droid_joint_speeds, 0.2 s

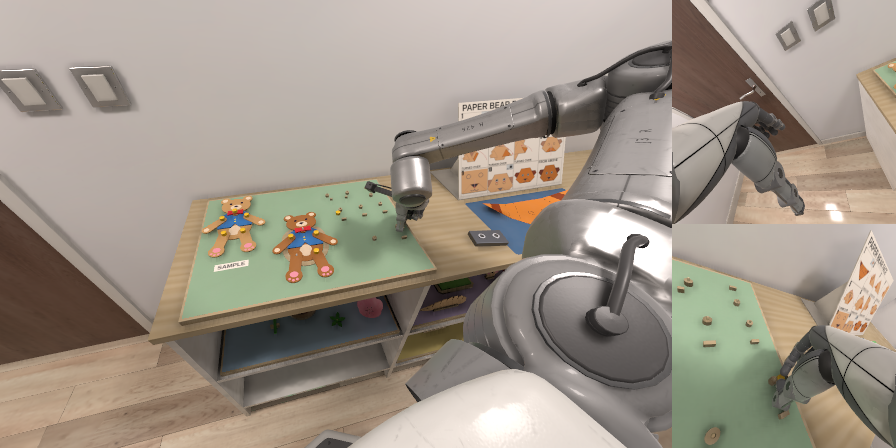R joints 96 101 -114 124 -123 77 -63, 437 -503 27, 0 0 -100, 39 -92 0, 0, tips 18 38 122, 19 61 124, 7 47 72, -11 44 64. L joints 59 78 -14 122 81 -103 51, 564 368 335, 0 0 -100, -100 0 0, 104, tips 9 10 133, 25 -112 135, 6 -113 135, -11 -113 131. Torso joints 594. Base. Head -35 42. Camera 122 -48 500, 61 -43 -67, -57 -82 0

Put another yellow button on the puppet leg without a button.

[0.07, 0.07, 0.06, 0.03, 0.07, 0.08, -0.10, 1.00, 0.000, 0.000, 0.000, 0.000, 0.000, 0.000, 0.000, 0.000, 0.000, 0.000, 0.000, 0.000, -0.01, 0.00, 0.01, 0.00, 0.00, 0.00, 0.00, 0.00, 0.000, 0.000, 0.000, 0.000, 0.000, 0.000, 0.000, 0.000, 0.000, 0.000, 0.000, 0.000, 0.000, 0.000, 0.000, 0.00, 0.00, 0.00]
